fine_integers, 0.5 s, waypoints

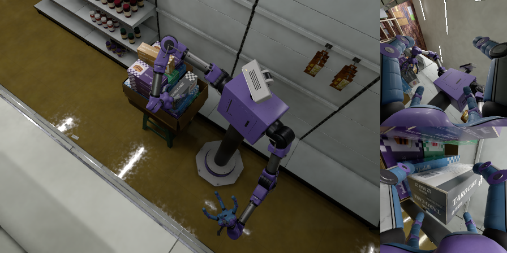R 240 -485 1006, -75 -18 -64, -61 58 54, 176, tips 0 -97 179, 97 0 179, 0 98 179, -98 0 179. L 505 296 1016, -1 -74 67, 48 59 65, 175, tips 0 97 179, 98 0 179, 0 -98 179, -98 0 179. Camera 803 264 2510, -31 -29 -91, -76 65 5
24003,-48466,100632,11162,-19907,-2908,17573,0,-9745,17883,9742,-2,17922,35,9788,17922,-9763,4,17918,50521,29573,101562,8167,2035,-4757,17538,0,9730,17891,9765,0,17918,0,-9768,17917,-9768,0,17917

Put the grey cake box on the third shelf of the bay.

21895,-48936,98847,11187,-19891,-2875,17625,0,-9789,17851,9826,-2,17923,36,9832,17915,-9758,4,17866,50511,29641,101648,8159,2027,-4763,17564,0,9734,17946,9801,0,17910,0,-9802,17910,-9801,0,17910
